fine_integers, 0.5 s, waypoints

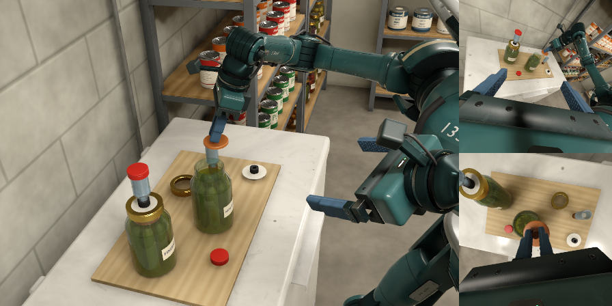R 525 -159 242, 34 3 -94, 9 -100 0, 14. L 332 206 401, 55 -71 -43, -68 -68 27, 110. Base. Camera 465 723 797, 3 -82 -57, -100 0 -5
52527,-15878,24192,-30774,-1391,-5462,1419,33189,20605,40150,21359,-6715,11583,11000,0,0,0

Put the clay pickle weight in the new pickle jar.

52885,-13051,22137,-30375,-3190,-5501,44,33202,20572,40141,21357,-6720,11578,11000,-5,12,0
